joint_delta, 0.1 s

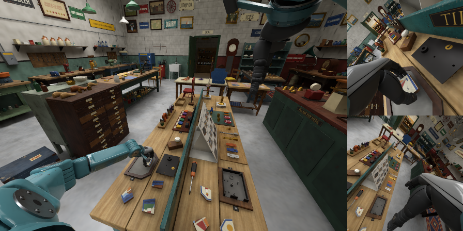R joints 118 -7 -60 59 62 -110 58, 484 46 589, 0 0 -100, 100 0 0, 96, tips 15 -12 123, 21 106 124, 4 106 125. L joints 20 57 -31 81 39 -43 34, 484 483 41, 0 1 -100, -97 -25 0, 52, tips 15 -13 124, 21 -79 125, 4 -80 125. Torso joints 438. Base. Camera 108 50 663, 74 48 -47, 55 -84 0

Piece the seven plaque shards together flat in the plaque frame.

L488515503525508500501486t501487498i500509499m500506499
